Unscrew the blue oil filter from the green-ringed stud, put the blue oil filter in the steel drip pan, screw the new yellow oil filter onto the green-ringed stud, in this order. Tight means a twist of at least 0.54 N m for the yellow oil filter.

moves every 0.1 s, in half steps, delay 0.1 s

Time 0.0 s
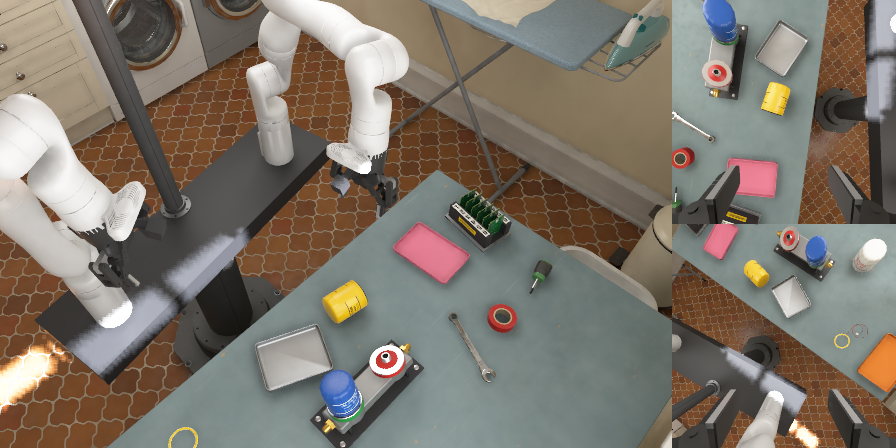C553 R413689379515598510483513402085e335628409 L506718429491599487421501561085e473640506

hold
R512506495500504500500
R530518489497510500500
R552532480496516498500
R569540472494522497500
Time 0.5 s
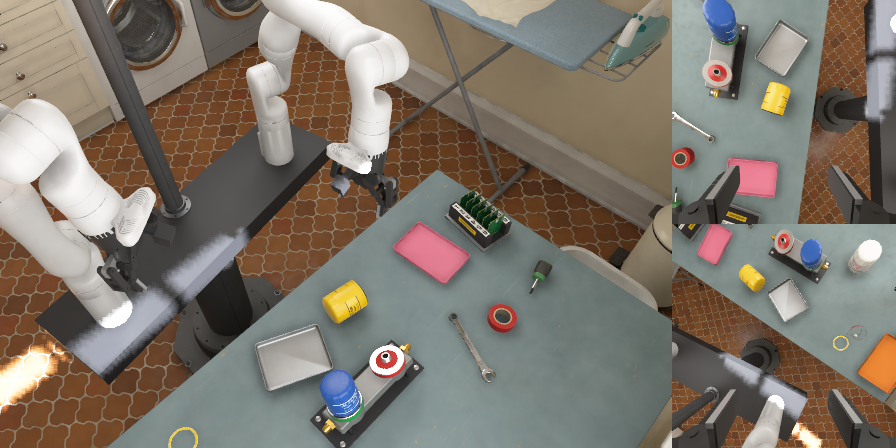C553 R418692377516598508478512403085e338628410 L506718429491599487421501561085e473640507

R579546468493530498500
R585548469494538497500
R579544468496544496500
R568538471499550493500
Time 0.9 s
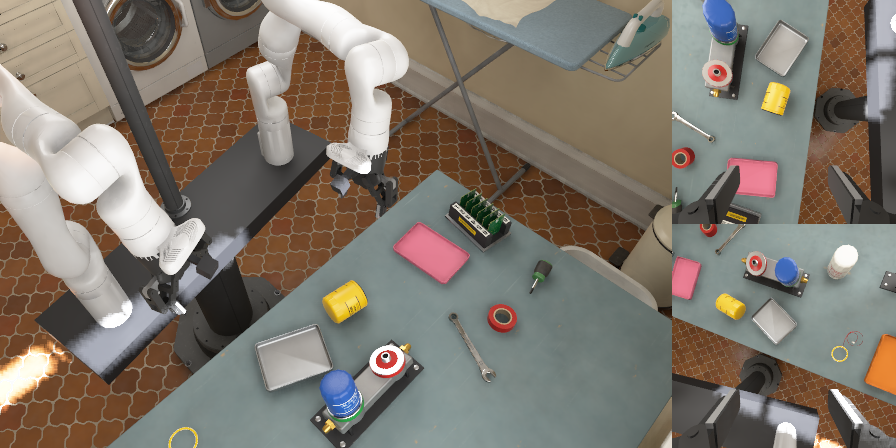C553 R436702370518598500454509411085e357627417 L506718428491599487421501561085e473640507

R555530477502556493500
R540522482505558493500e540508517
R535516487506558492500e535508517
R532516487509558492500e533508516
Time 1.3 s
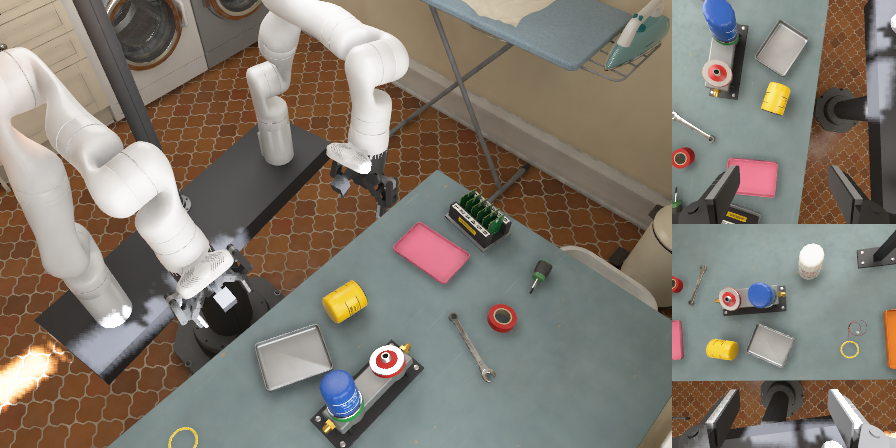C553 R447708366520598495422513439085e371629421 L506718429491599487421501561085e473640507

R532518487507556493500e537510517
R532518487507556493500
R532518490507556493500
R532518487507556493500
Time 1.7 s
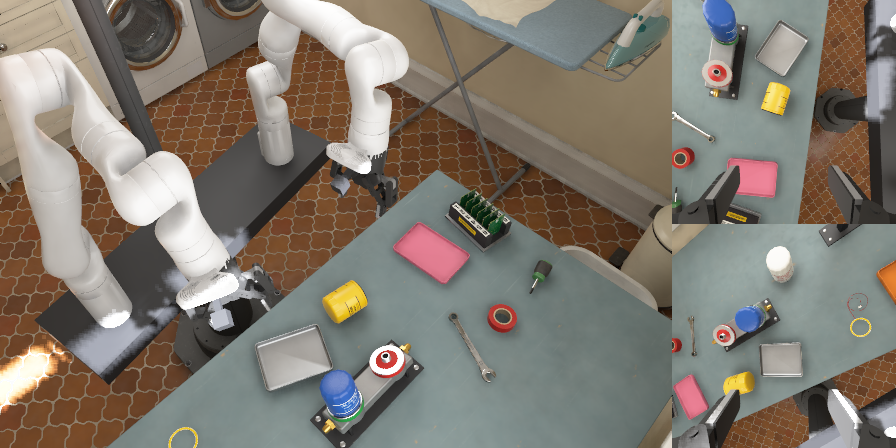C553 R454712363522597491404520480085e380632425 L506718429491599487421501561085e473640507

R533518489507556493500
R530518486507558493500
R532518487507556493500e554526521
R532518487509556492500e553528519
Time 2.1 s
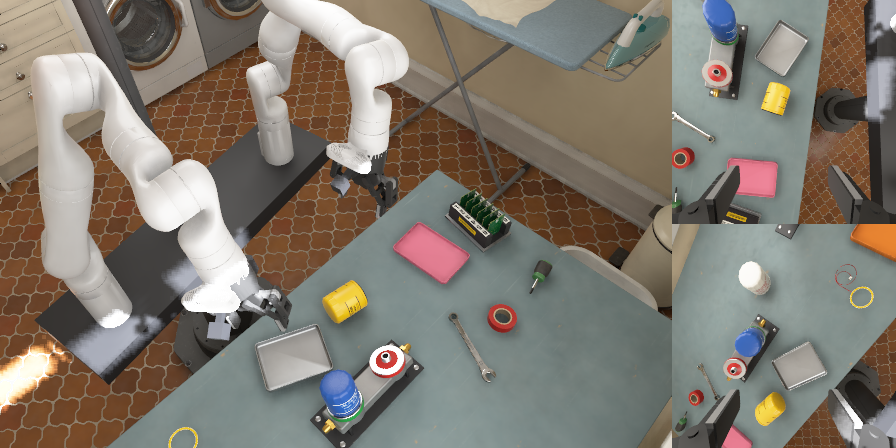C553 R461716360522597487406525525085e390636429 L506718429491599487421501561085e473640506

R532518490509556489500e546526515
R530518486509556489500
R532518487510554488500
R529518487508552488500
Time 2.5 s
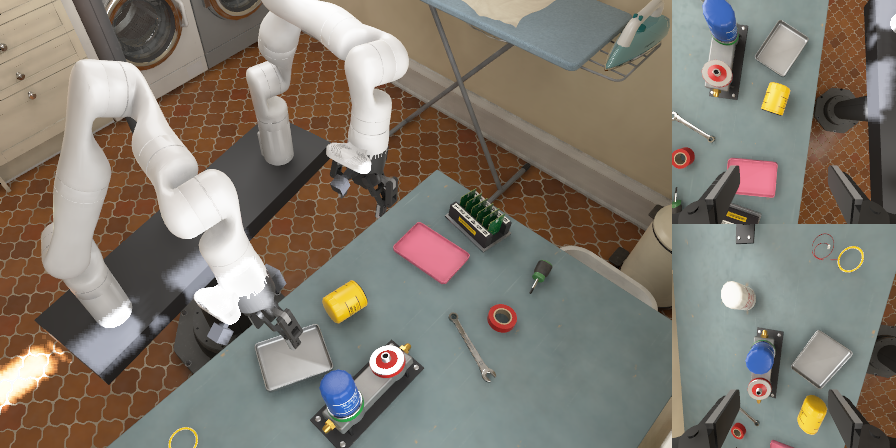C553 R469721357523596484428528564085e402642433 L506718429491599487421501561085e473640507

R528516486508552488500
R530518492509550489500e547538516
R529516487509550489500e550540517
R532516490508550488500e541534512
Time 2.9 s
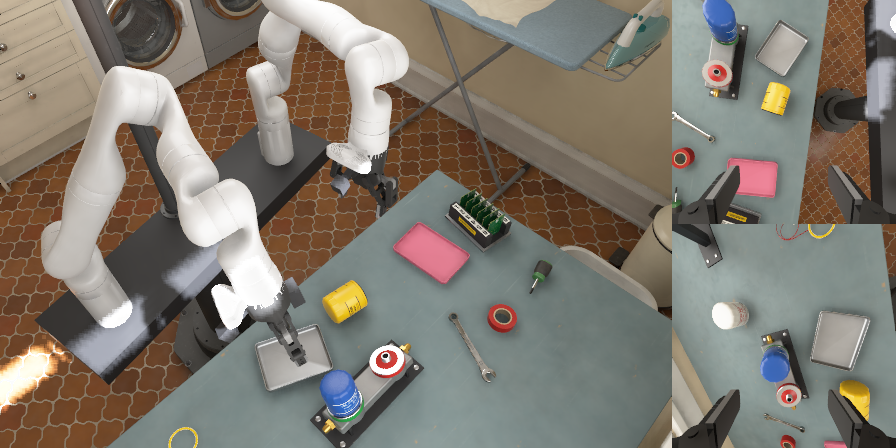C553 R475724355524595481462527589085e411649435 L506718429491599487421501561085e473640507

R529516487508550488500e536532507
R527518489509548489500e545542508
R525518488509548489500e559560511
R527528489509546489500e556560508
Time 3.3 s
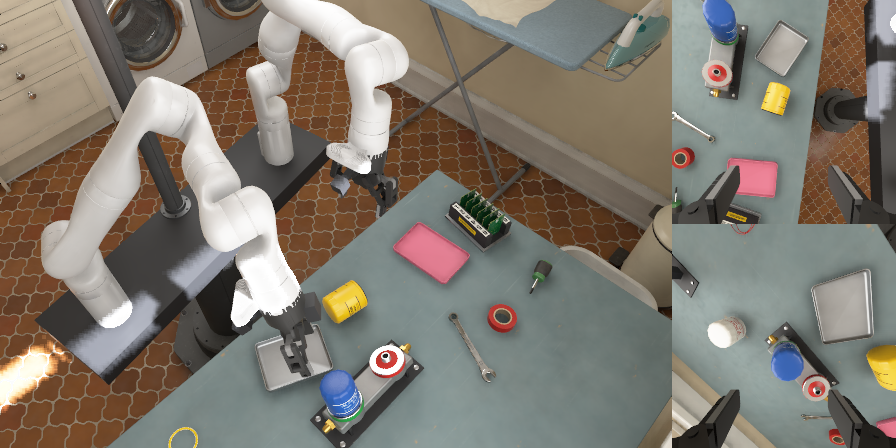C553 R481728352525594478502523597085e421658438 L506718429491599487421501561085e473640507

R526540484509546489500
R522550483508540490500e527530491
R519550485508530490500
R513544488505522493500
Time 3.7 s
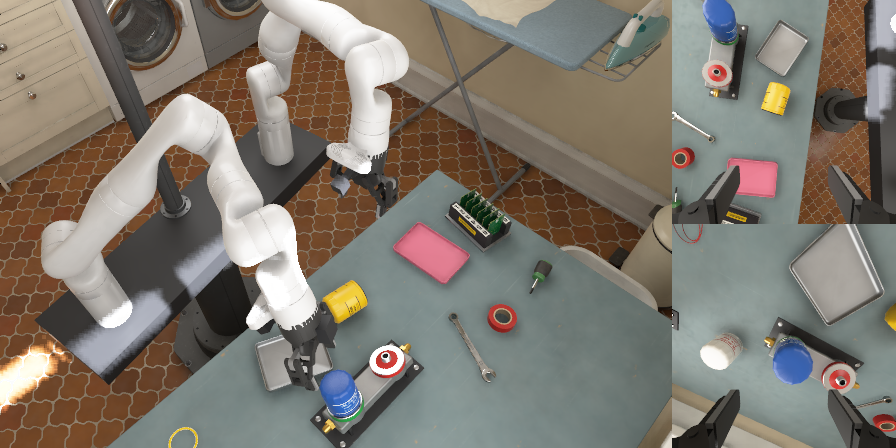C553 R487737349524594476535515592085e431669438 L506718429491599487421501561085e473640507

R508532490504514496500
R504516499503506497500
R500504497
hold
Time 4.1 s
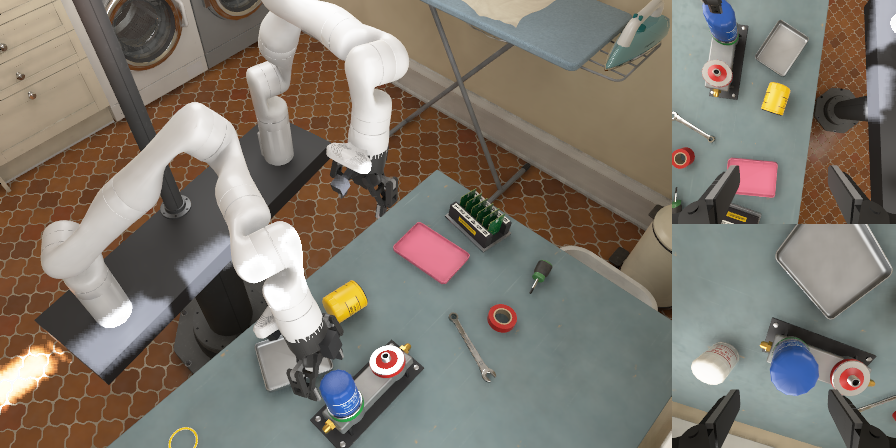C553 R488743347524594476544511589085e434672437 L506718429491599487421501561085e473640507

hold
R504514502
R508530503
R513544505
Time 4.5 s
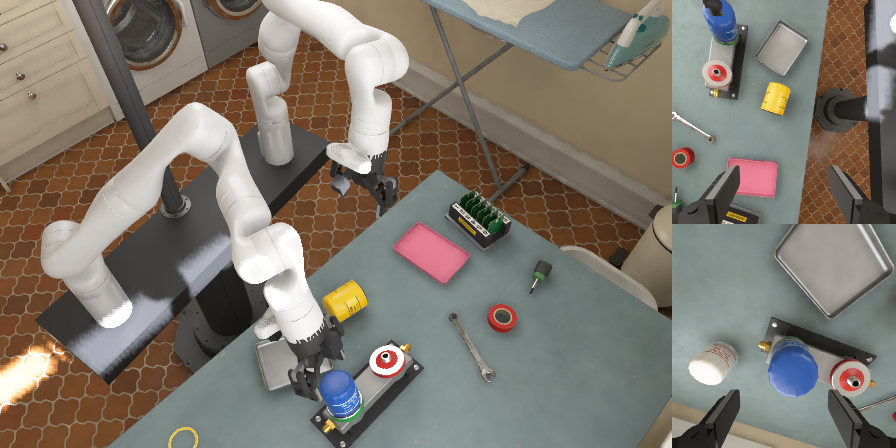C553 R489745348524594476544511589085e434673437 L506718429491599487421501561085e473640507

R515546502
R514548498e520530501
R510544491
R509534492
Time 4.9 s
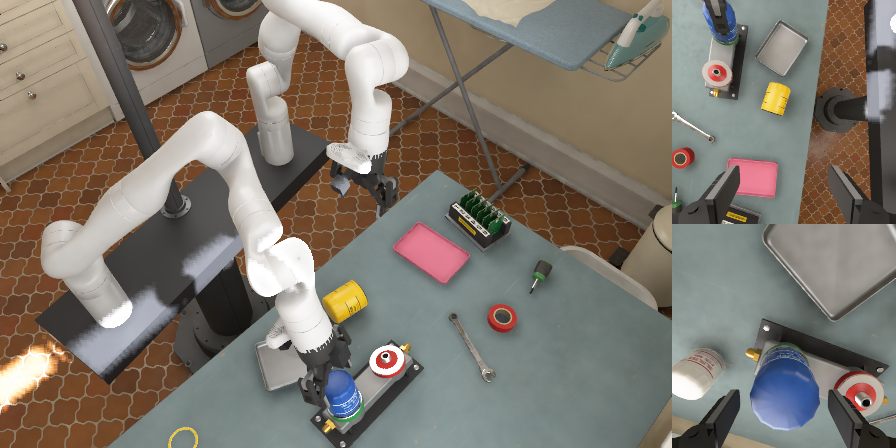C553 R492756347524594476544512589085e438678437 L506718429491599487421501561085e473640506

R506524495
R503510497
hold
R500500500
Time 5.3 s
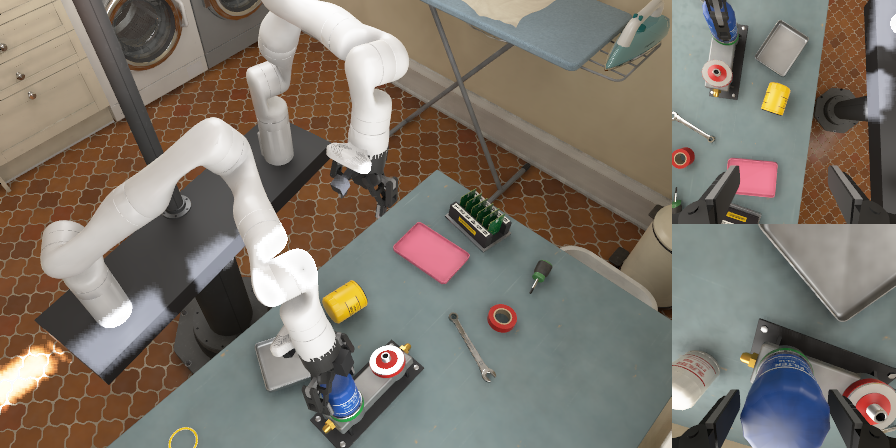C553 R493760346524594476544512589085e440681436 L506718429491599487421501561085e473640507

R501500501500500500460
R500500500500500500460
R500500500500500500460
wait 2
R500500500500500500460
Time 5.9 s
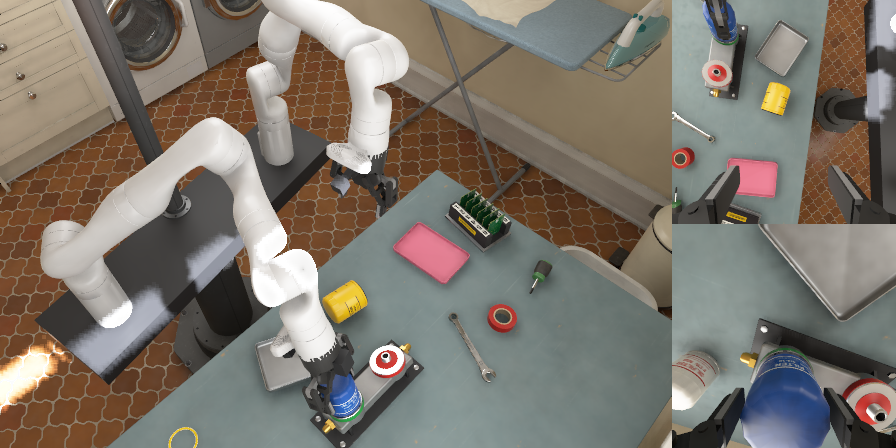C553 R493760346524594476544511589071e440681436 L506718429491599487421501561085e473640506

R499500499500500500460
R499500499500500500490
R499500499500500500490
R499500499500500500490
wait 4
R499500499493474507500e485470489
R499500499485448513500e467440476
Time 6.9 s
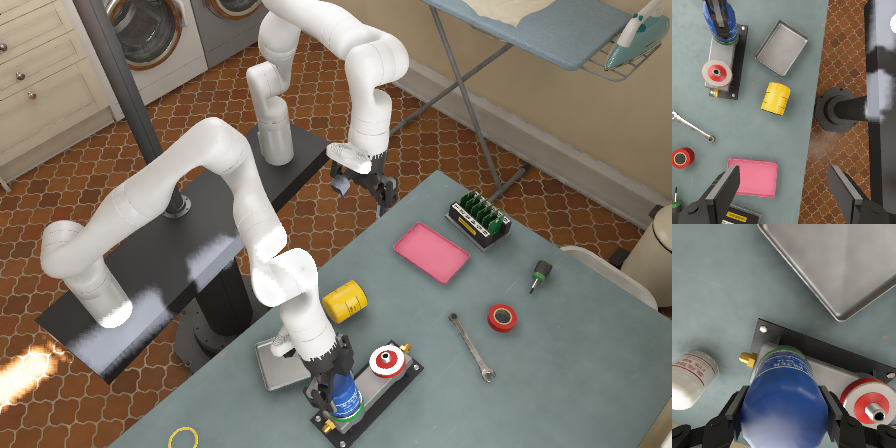C553 R494760347524594476542512590068e440681436 L506718429491599487421501561085e473640506

R499500499482436516500e459430467
R499500499479434519500e458434463
R499500499481428520500e456436448
R499498499481428520500e456442446
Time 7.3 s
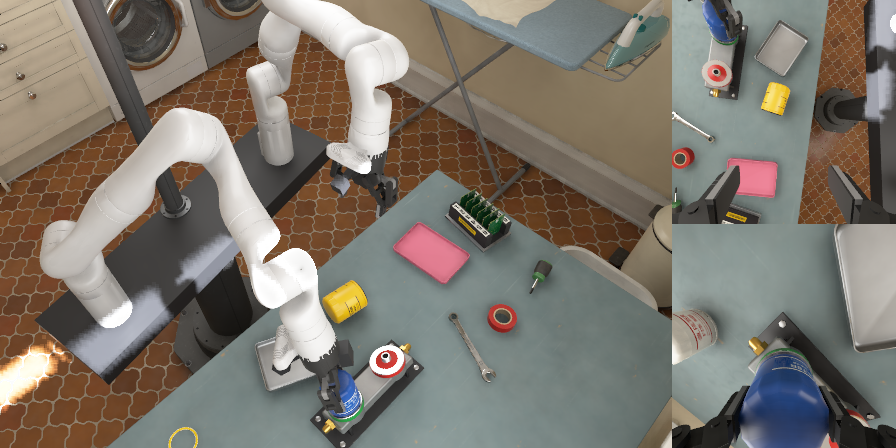C553 R494760347524594475495527596068e431667429 L506718428491599487421501561085e473640507

R499496499483428520500e454446434
R501496499484426518500e455452430
R504496502482428516500e459462440
R506494503484428518500e462468437
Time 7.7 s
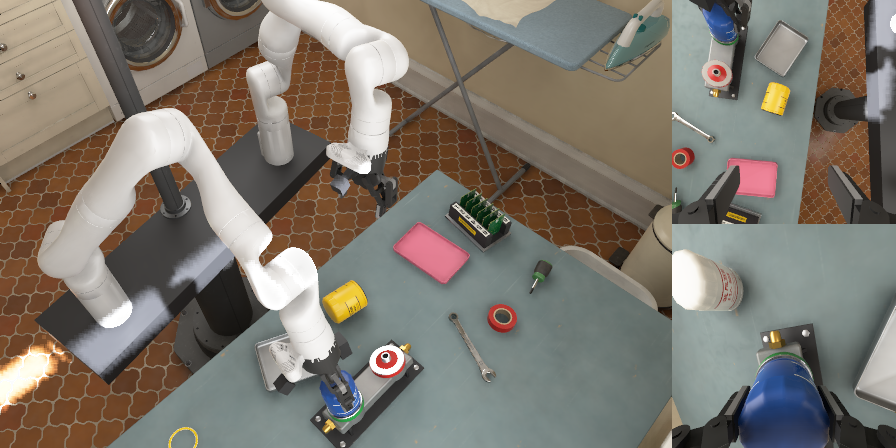C553 R493761346524594476444533576068e422656417 L506718429491599487421501561085e473640506

R504494504481430518500e464476443
R505496506481428515500e462478443
R504496507484428518500e463484433
R503496506486428518500e465488429
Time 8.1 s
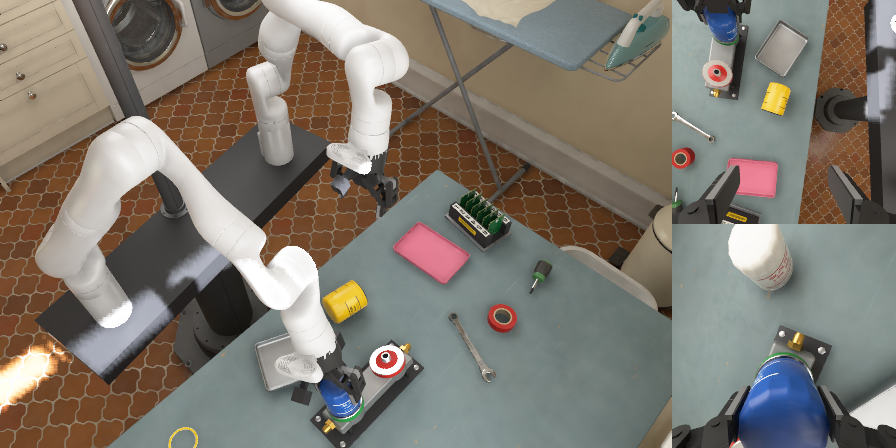C553 R493760346524593474411532532068e415651404 L506718429491599487421501561085e473640507

R501496504483426520500e469496433
R500496503481428518500e469498433
R500498503481428515500e469500436
R500498503483426523500e478514425
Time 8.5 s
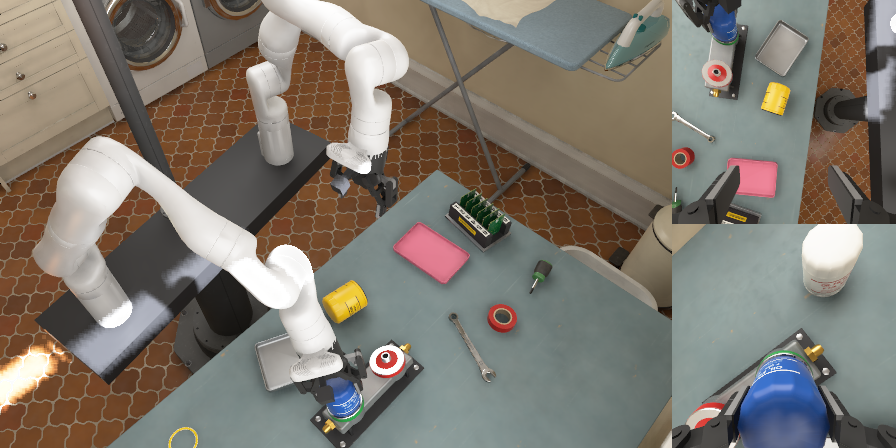C553 R494760346524593474404519478068e407649389 L506718429491599487421501561085e473640507

R499498501486432518500e476514430
R500496500492460512500e489512456
hold
hold
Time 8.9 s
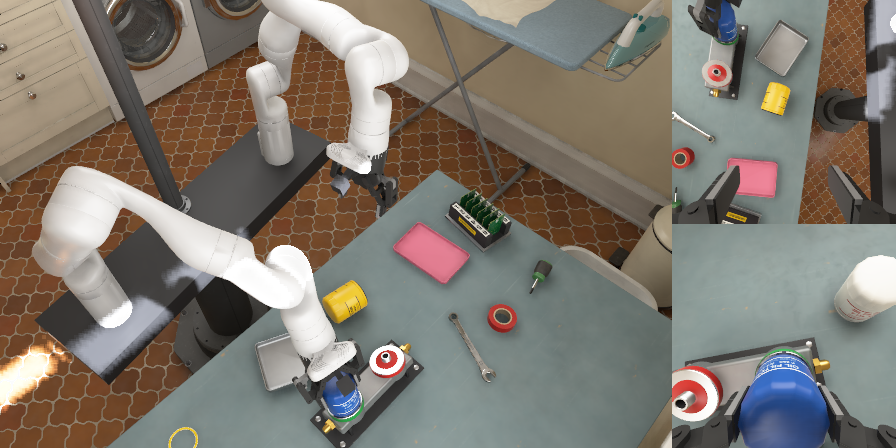C553 R493760346524594475418506444068e404652377 L506718429491599487421501561085e473640507

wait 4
R499494499
hold
hold
R500494500494474505500e491506476
R500494500488452511500e486514458
R500496500487444515500e490512466
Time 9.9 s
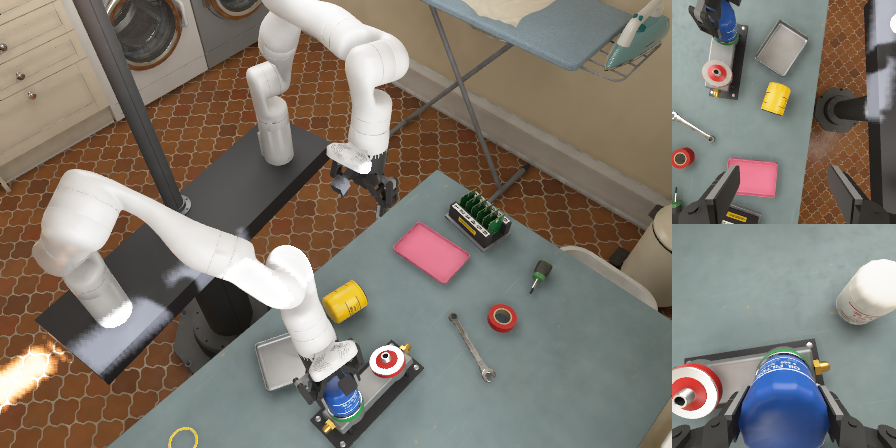C553 R494760346524594476422504438068e403652374 L506718429491599487421501561085e473640506

R497498500485442516500e493510477
R496500501485446516500
R496502501487444515500
R494500500485442516500
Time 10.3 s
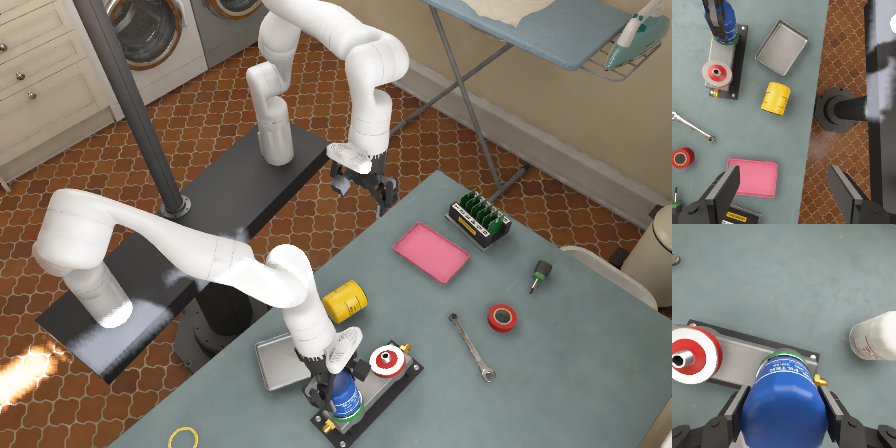C553 R494759346525594476453490412068e402655368 L506718429491599487421501561085e473640507

R494502500487444515500
R497500497488444514500
R497500497484448518500
R497500497484444515500
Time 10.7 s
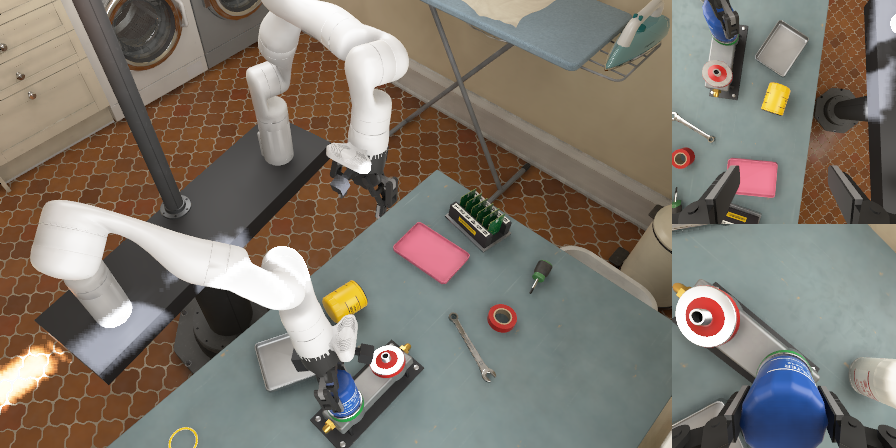C553 R494759347525594476493477403068e401656365 L506718428491599487421501561085e473640506

R496500496485446513500
R495502494486446518500e497514476
R495502494486446518500e497518473
R496500496488446516500e493524463
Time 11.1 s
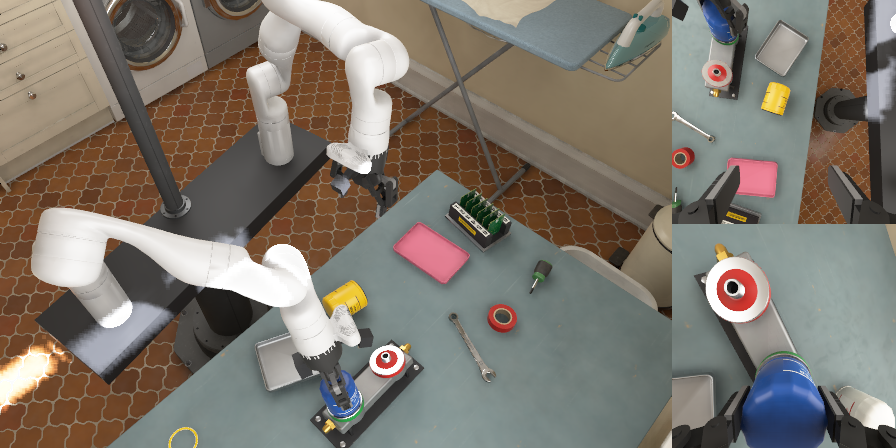C553 R494759347525594475534467412068e400658363 L506718429491599487421501561085e473640507

R499500496490460512500e497522470
Re498510486
R502500496496494501500
hold
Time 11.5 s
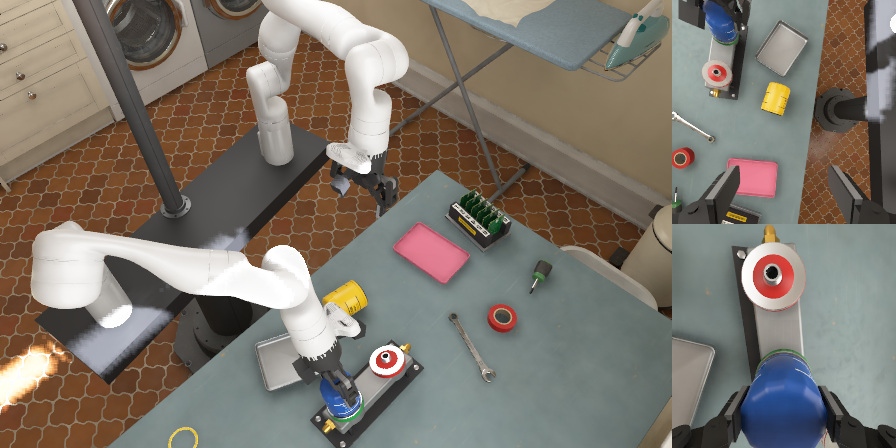C553 R493759347524594476559466426068e399662357 L506718429491599487421501561085e473640507

hold
R500500494499498501500
R500500494497494503500
R500500494497490503500
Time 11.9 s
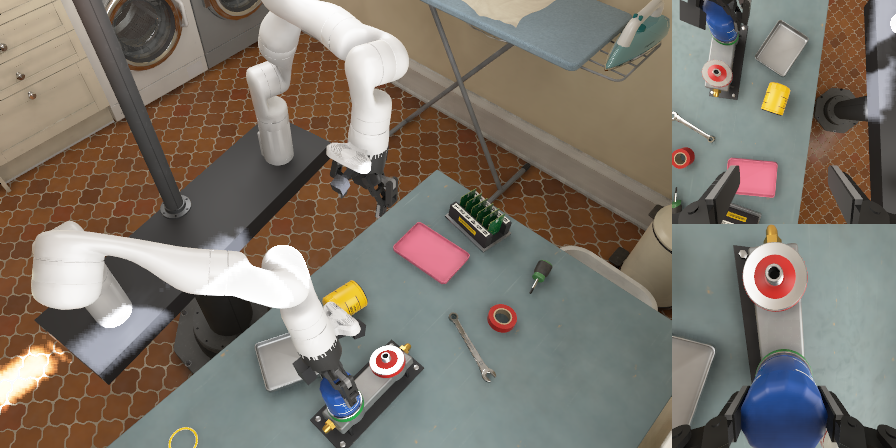C553 R494759347524594476560466428067e399662357 L506718429491599487421501561085e473640506

R500500494497490503500
R500500494496492501500
R500500494494490503500
R500500494494488503500
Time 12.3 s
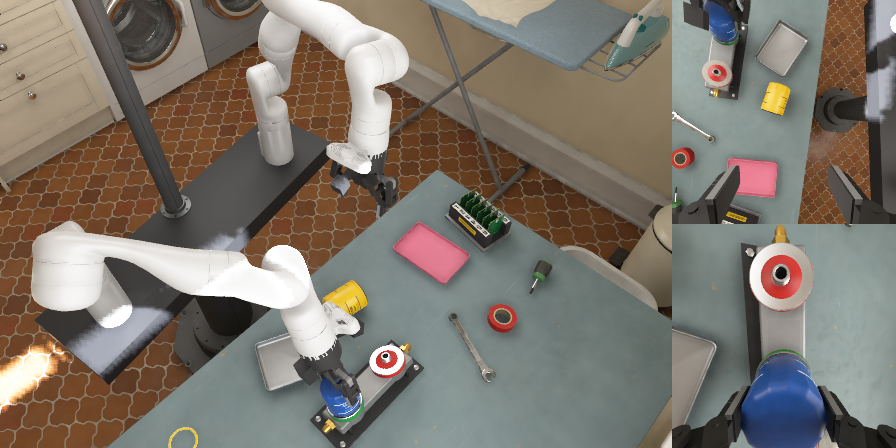C553 R494759347524594476565466432067e399662356 L506718429491599487421501561085e473640506

R500500494496488504500
R499500493496488504500
R500500494497490503500
R500500494497488503500
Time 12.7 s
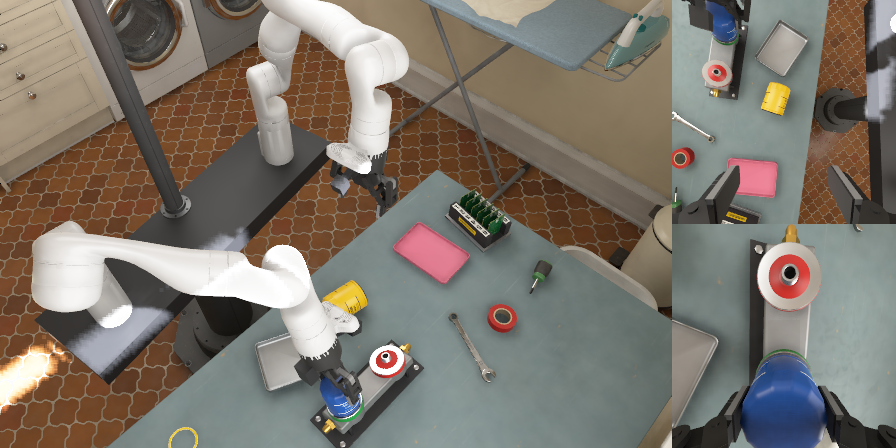C553 R493759347524594476570466437068e399662356 L506718429491599487421501561085e473640506

R500500494494488503500
R500500494494490503500
R502500496497490503500
R502500496497490503500
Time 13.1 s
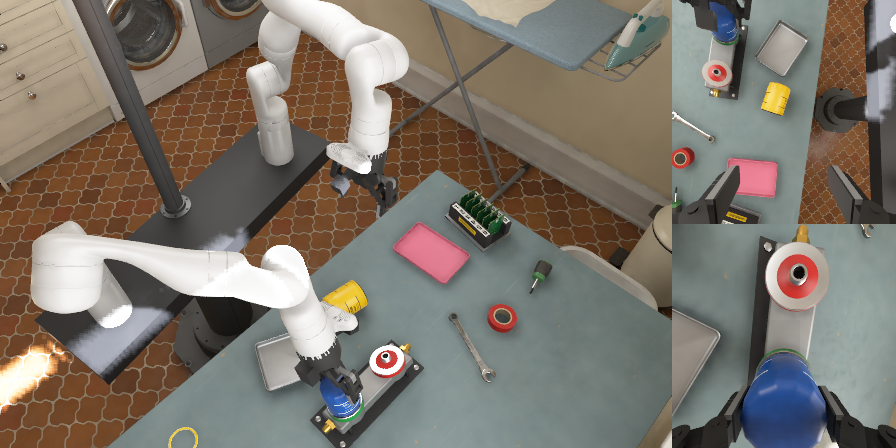C553 R493759347524594476575466443068e399662356 L506718429491599487421501561085e473640506

R502500496497490503500
R502500496497490503500
R502500496497490503500
R502500496494490503500
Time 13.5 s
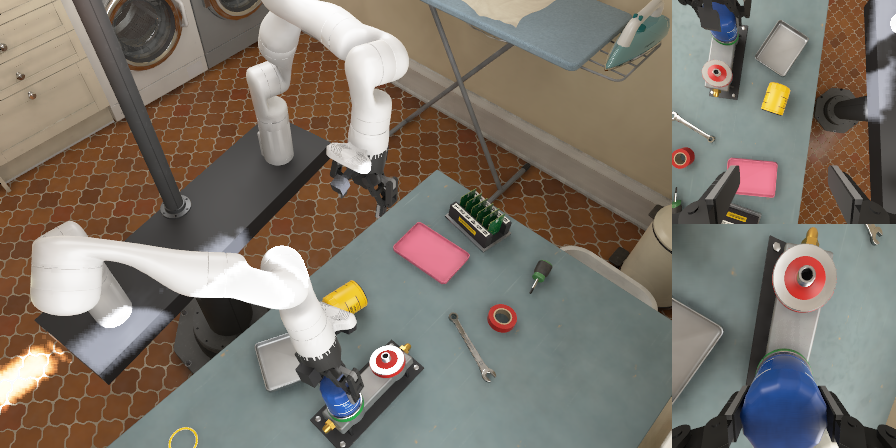C553 R493759347524594477579467448067e399663355 L506718429491599487421501561085e473640506

R502500496494490503500
R502500496496488504500
R502500496497488503500
R502500496497488503500
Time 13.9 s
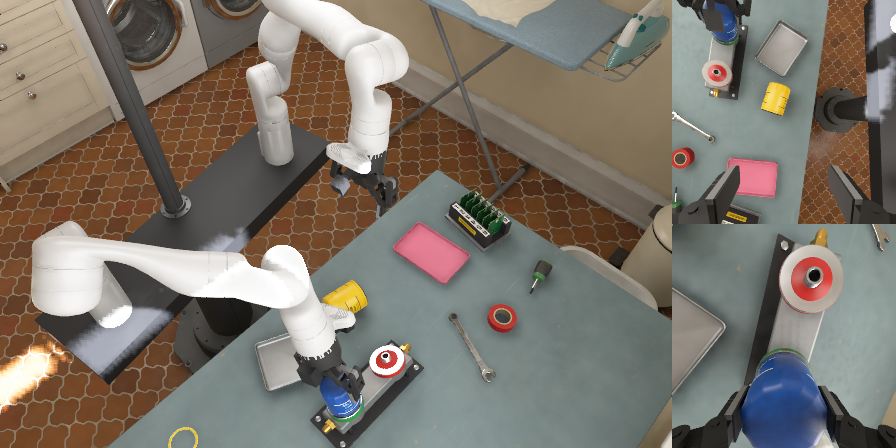C553 R493759347524594476582467454068e399663355 L506718429491599487421501561085e473640506

R502500496496488504500
R502500496494490503500
R503500497496490501500
R503500497497490503500
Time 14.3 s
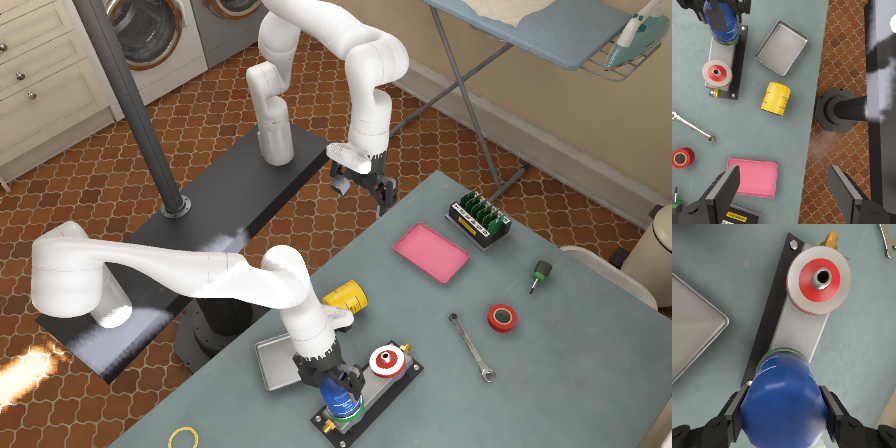C553 R493759347524594476586468460068e399663355 L506718429491599487421501561085e473640506

R503500497497490503500
R503502497496490501500
R503502497496490501500
R503502497497490503500
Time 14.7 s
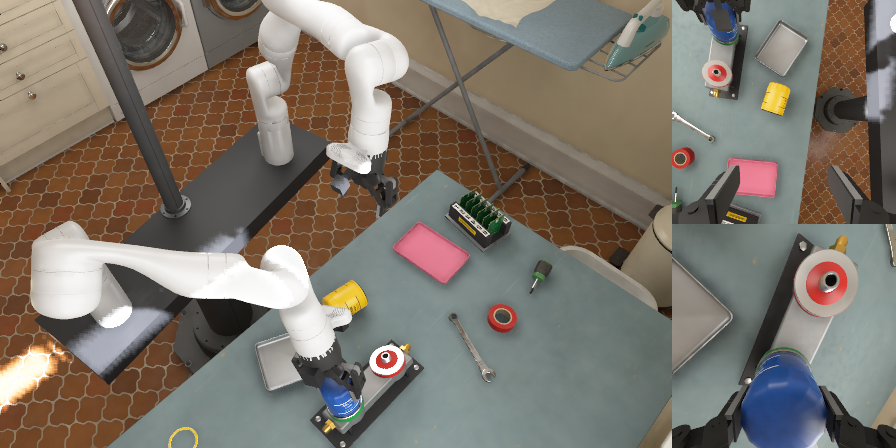C553 R493759347524594476589469466067e399664354 L506718429491599487421501561085e473640506

R503502497497490503500
R503500497497488503500
R501500499497488503500
R501502499494488503500
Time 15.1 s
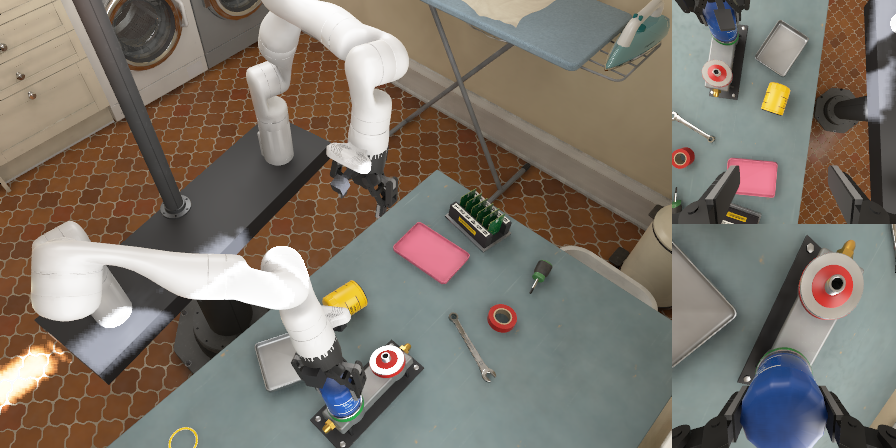C553 R493759346524594477591470472068e399664354 L506718429491599487421501561085e473640506

R503502500494488503500e503506494
R503502500497488503500
R503502500497488503500
R503502500497488503500
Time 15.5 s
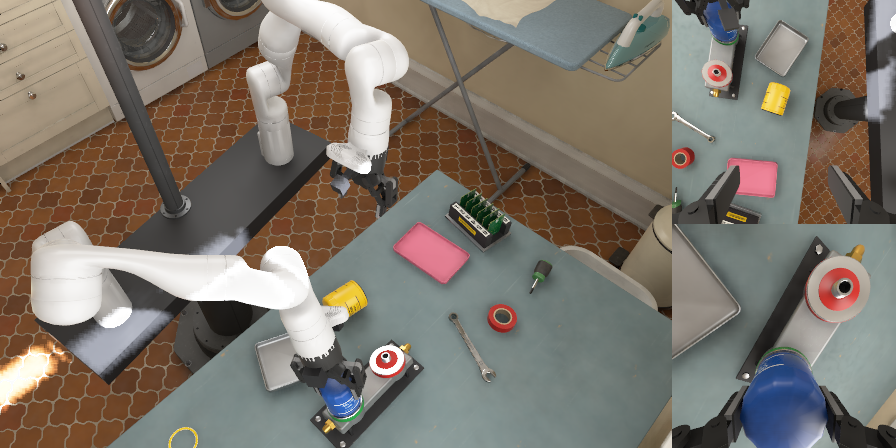C553 R493759346524594476593471479068e399665353 L506718429491599487421501561085e473640506

R503502500497488503500
R503502500497490503500
R503502500497490503500
R504502502497490503500
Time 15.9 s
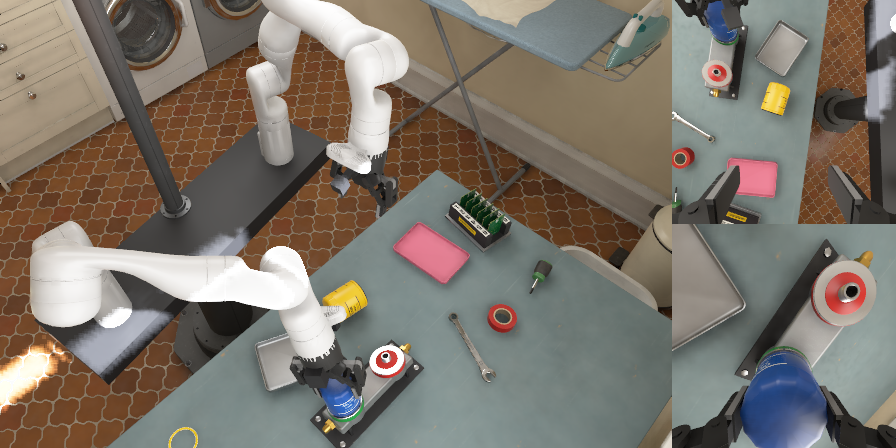C553 R493759346524594476595472486067e399665352 L506718429491599487421501561085e473640507

R503502503497490503500
R503502503497488503500
R501502501497488503500
R501502501497488503500
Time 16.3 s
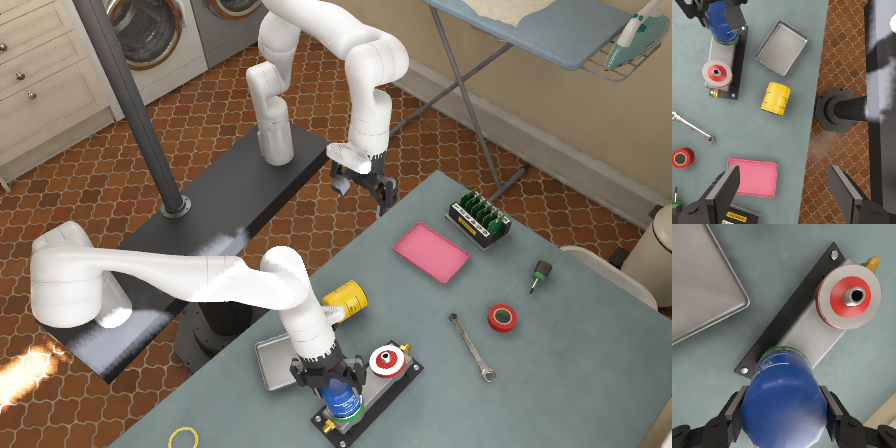C553 R493759346524594476596473492068e399665352 L506718429491599487421501561085e473640506

R503502503496488504500
R503502503497488503500
hold
hold
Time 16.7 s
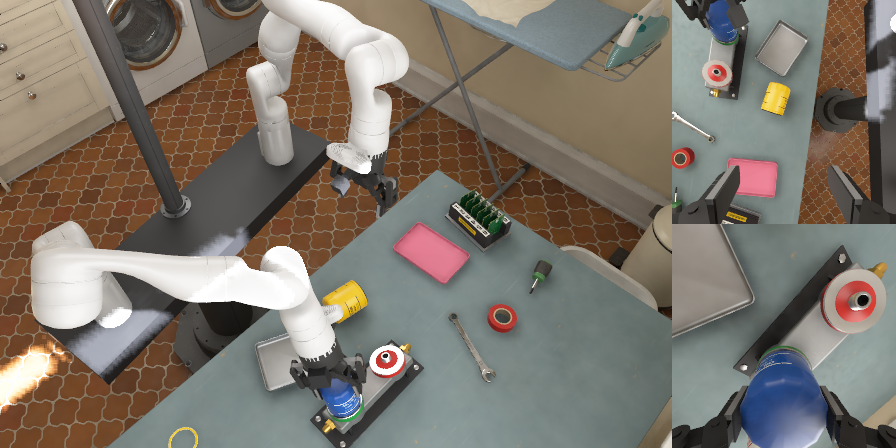C553 R493759346524594476597475498068e399666352 L506718429491599487421501561085e473640506

R503502503494476505500e502514487
R503502503488454511500e502520482
R503502503487448515500e503518486
R501502504487448515500
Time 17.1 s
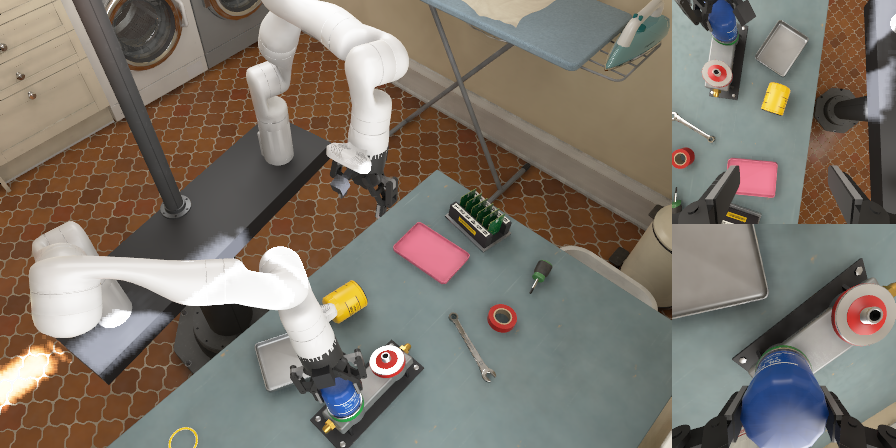C553 R493759346524594476596480519068e398668350 L506718429491599487421501561085e473640506

R501502504487446515500
R501502501487448515500
R500502503487448515500
R498502504488448514500
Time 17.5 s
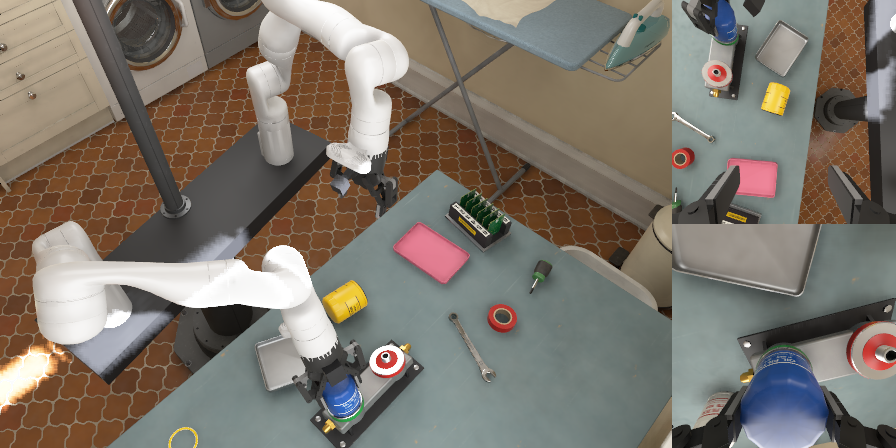C553 R494759346524594475583493555068e399670348 L506718429491599487421501561085e473640507

R497502503485444516500e503514489
R497502503488446514500
R496502501488450514500e498520483
R496502501488450514500e503530476
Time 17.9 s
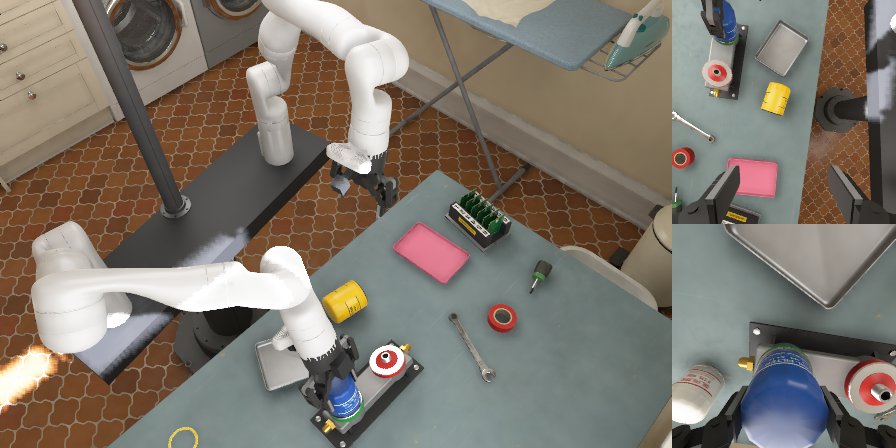C553 R494759346524594475556507582067e399672346 L506718428491599487421501561085e473640507

R497502500488448514500e500526479
R499500499492462510500e495514486
hold
hold
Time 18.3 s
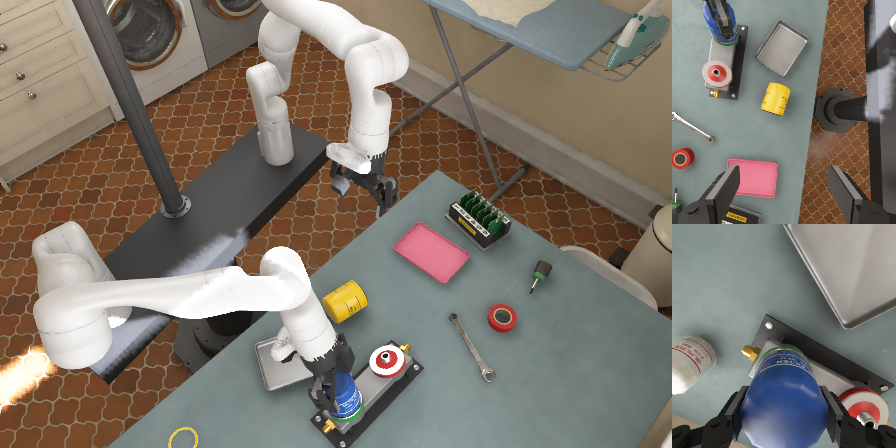C553 R494759347524594476530516594068e399677342 L506718429491599487421501561085e473640507

R497502497
R497502497499498501511
R497502500
hold
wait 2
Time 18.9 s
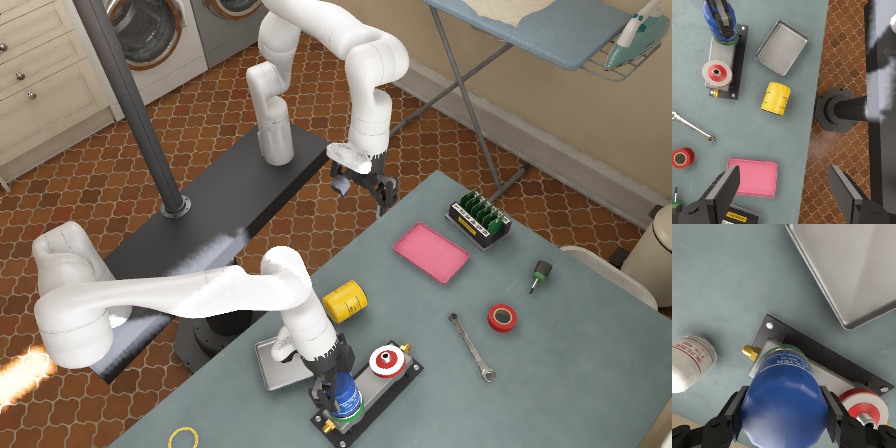C553 R494759346524594476529516594072e400677342 L506718429491599487421501561085e473640507

R500502503503516494500e498482513
R500502503509538489500e497460530
R501500501513550488500e498452540
R500498500515554487500e499452544
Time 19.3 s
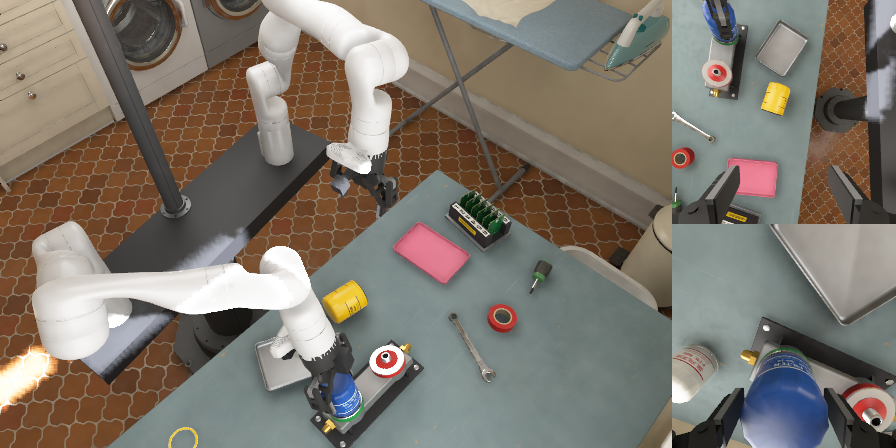C553 R494760347524594476543512590079e399673346 L506718429491599487421501561085e473640506

R499498499513556485500e501452548
R499498501515558484500e502452552
R500500500516558485500e504456555
R500498500518562484500e507460558
